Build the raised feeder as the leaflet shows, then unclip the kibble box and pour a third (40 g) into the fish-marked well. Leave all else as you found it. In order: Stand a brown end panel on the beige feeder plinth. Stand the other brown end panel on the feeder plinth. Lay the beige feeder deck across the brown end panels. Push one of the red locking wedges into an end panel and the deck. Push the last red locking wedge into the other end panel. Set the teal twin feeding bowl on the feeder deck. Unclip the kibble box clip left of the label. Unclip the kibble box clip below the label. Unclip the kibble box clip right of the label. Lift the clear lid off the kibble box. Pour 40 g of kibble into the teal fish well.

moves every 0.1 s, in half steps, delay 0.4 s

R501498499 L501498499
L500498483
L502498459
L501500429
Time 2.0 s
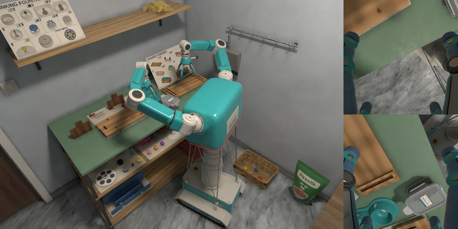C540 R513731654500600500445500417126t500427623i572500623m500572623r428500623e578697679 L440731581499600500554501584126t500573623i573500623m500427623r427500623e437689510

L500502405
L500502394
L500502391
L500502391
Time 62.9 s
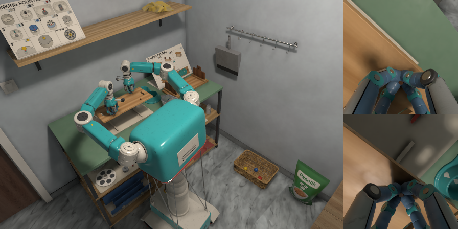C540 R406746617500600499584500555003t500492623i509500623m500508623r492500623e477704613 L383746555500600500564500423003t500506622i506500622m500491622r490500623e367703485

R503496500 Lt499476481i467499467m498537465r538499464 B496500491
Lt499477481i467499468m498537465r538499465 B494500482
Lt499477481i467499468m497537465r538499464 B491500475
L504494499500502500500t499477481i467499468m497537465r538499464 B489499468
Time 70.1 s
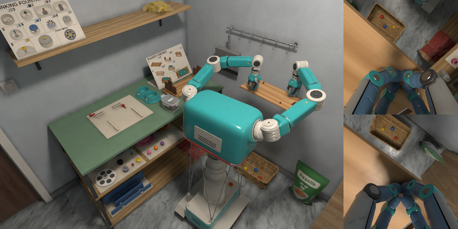C540 R689746576499600500550500413003t500492623i509500623m500508623r492500623e681704505 L629746602500600500419500441003t500507622i506500622m500491622r490500622e561702622

Rt501527478i463499464m502464466r535499467 Lt497479484i471497474m495537464r538497463 B504500527
R496496504t501527478i463499464m502464466r535499467 Lt497479484i471497474m495537464r538497463 B506500538
Rt501527478i463499464m502464466r535499467 L498500507t497479484i471497474m495537463r538497463 B509502546
Rt501527478i463499464m502464466r535499467 Lt497479484i471497474m495537463r538497463 B512503549
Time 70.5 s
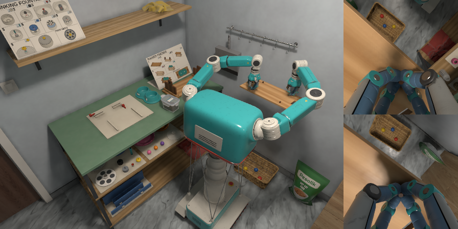C540 R690746579499600499550500413003t500492623i509500623m500508623r492500623e682705507 L630747605499600500420499441003t500507622i506500622m500491622r490500622e561703623

Rt501527478i463499464m502464466r535499467 L499494499t497479485i471497475m495537464r538497463 B514505550
Rt501527478i463499464m502464466r535499467 Lt497479485i471497475m495537464r538497463 B516508552
Rt501527478i463499464m502464466r535499467 Lt497479485i471497475m495537464r538497463 B518510553
Rt501527478i463499464m502464466r535499467 Lt497479485i471496475m495537464r538497463 B519512551
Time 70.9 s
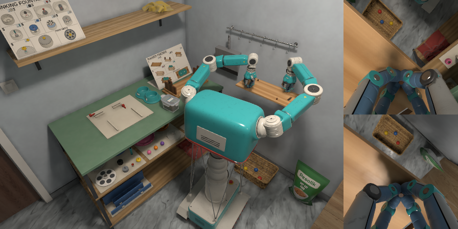C540 R685746592499600500558500419003t500492623i509500623m500508623r492500623e684705521 L623746612500600500426500433003t500507622i506500622m500491622r490500622e553703625

R499494499t501527478i463499464m502464466r535499467 Lt497479485i471496475m495537463r538497463 B520515548
Rt501527478i463499464m502464466r535499467 Lt497479485i471496475m495537463r538497463 B521518549
Rt501527478i463499464m502464466r535499467 Lt497479485i471496475m494537463r538497463 B523521552
Rt501527478i463499464m502464466r535499467 L497496500t497479485i471496475m494537464r538497463 B525523555
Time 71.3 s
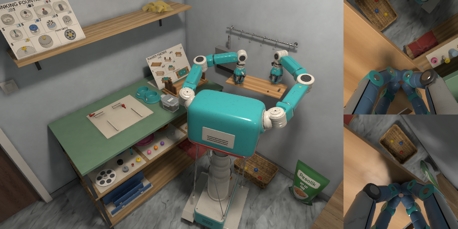C540 R672746621499600500573500432003t500492623i509500623m500508623r492500623e685705551 L606746628500600500441500420003t500507622i506500622m500491622r490500622e535703626

Rt501527478i463499464m502464466r535499467 Lt497479485i471496475m494537463r538497463 B527525558
Rt501527478i463499464m502464466r535499467 Lt497479485i471496475m494537463r538497463 B527528559
Rt501527478i463499464m502464466r535499467 Lt497479485i471496475m494537464r538497463 B526531560
R499496499t501527478i463499464m502464466r535499467 Lt497479485i471496475m494537463r538497463 B526534558
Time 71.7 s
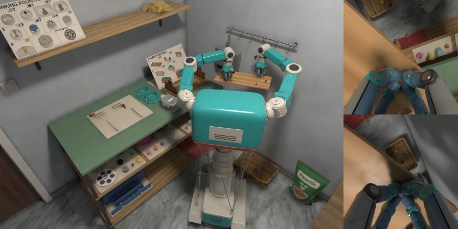C540 R652746649500600500586500450003t500492623i509500623m500508623r492500623e680704584 L586746642499600500459500409003t500507622i506500622m500491622r490500622e517703625

R500494497t501527478i463499464m502464466r535499467 Lt497479485i471496475m494537463r538497463 B493502478
R501496499t501527478i463499464m502464466r535499467 Lt497479485i471496475m494537463r538497463
R516486468t501527479i463499465m502464466r535499467 L513486471t497479485i472496476m494537464r538497463
Rt501527478i463499464m502464466r535499467 Lt497479484i471496475m494537464r539497461
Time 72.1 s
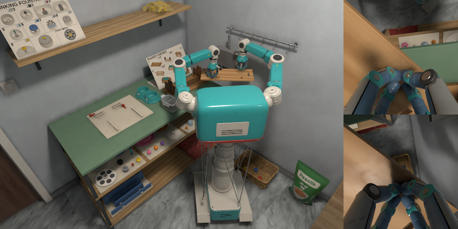C540 R622746678500600499596500473003t500492623i509500623m500508623r492500623e665705621 L560746654499600500483500401003t500507622i506500622m500491622r490500622e498703621

R483494497t501527478i463499464m502464466r535499467 Lt497479484i471496475m494537464r538497462
Rt501527478i463499464m502464466r535499467 Lt497479485i471496476m494537463r538497463
Rt501527478i463499464m502464466r535499467 Lt497479485i472496476m494538463r538497463
R503488489t501527478i463499464m502464466r535499467 L502490490t497479485i472496476m494537464r538497463
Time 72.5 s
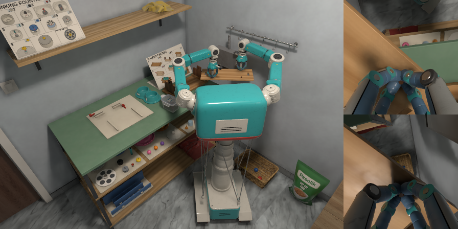C540 R629746675499600500595501468003t500492623i509500623m500508623r492500623e671703615 L566745654499600500479500402003t500507622i506500622m500491622r490500622e499701623

Rt501527478i463499464m502464466r535499467 Lt497479485i472496476m494537464r538497463
Rt501527478i463499464m502464466r535499467 Lt500480485
Rt501527478i463499464m502464466r535499467 L501502510m500537463 B500500500
Rt501527478i463499464m502464466r535499467 Li473500476
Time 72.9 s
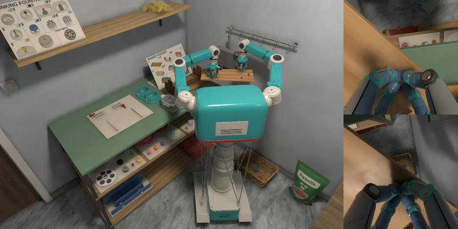C540 R627747676500600498595500469003t500492623i509500623m500508623r492500623e668705616 L565747655499600499480499402003t500507622i506500622m500491622r490500622e500703622

Rt501527478i463499464m502464466r535499467 Lm500537464
Rt501527478i463499464m502464466r535499467
Rt501527478i463499464m502464466r535499467 Lt500481485i473500477
Rt501527478i463499464m502464466r535499467 Lr538500462
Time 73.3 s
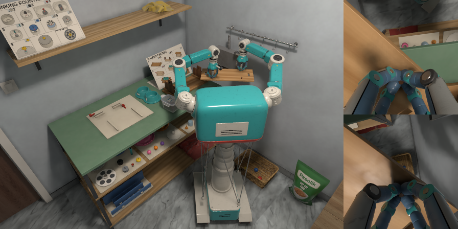C540 R626746674500600499595500469003t500492623i509500623m500508623r492500623e668705616 L564746654499600500480500402003t500507622i506500622m500491622r490500622e500703622

Rt501527478i463499464m502464466r535499467 Lt500480485 B499500497
Rt501527478i463499464m502464466r535499467 Lm500537463 B498500493
Rt501527478i463499464m502464466r535499467 Lt500480486 B498500489
Rt501527478i463499464m502464466r535499467 Lt497480486i472496477m494537464r538497463 B498500490
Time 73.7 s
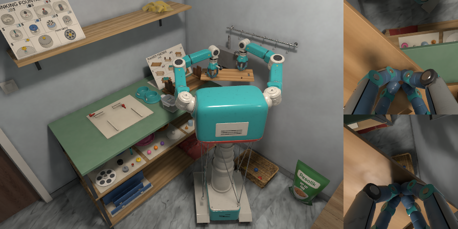C540 R626746674500600499595500469003t500492623i509500623m500508623r492500623e668704616 L564746653499600500480500402003t500507622i507500622m500491622r490500622e500702622

Rt501527478i463499464m502464466r535499467 Lt497480486i472496477m494537464r538497463 B500500505
Rt501527478i463499464m502464466r535499467 Lt497480485i472496477m494537463r538497462 B501499518
Rt501527478i463499464m502464466r535499467 Lt497480486i472496477m494537463r538497462 B501500533
R497496497t501527478i463499464m502464466r535499467 L497496497t497480486i472496477m494537463r538497462 B500501547
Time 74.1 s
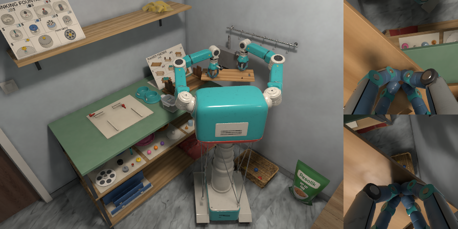C540 R628746672500600499595500468003t500492623i509500623m500508623r492500623e669704614 L565746652499600500478500402003t500507622i507500622m500491622r490500622e501702622

R496494499t501527478i463499464m502464466r535499467 Lt497480486i472496477m494537463r538497462 B500502558
Rt501527478i463499464m502464466r535499467 L496496499t497480486i472496477m494537463r538497462 B500504563
R497496500t501527478i463499464m502464466r535499467 Lt497480486i472496478m494537463r538497463 B500507563
Rt501527478i463499464m502464466r535499467 Lt497480486i472496478m493537464r538497463 B500509557
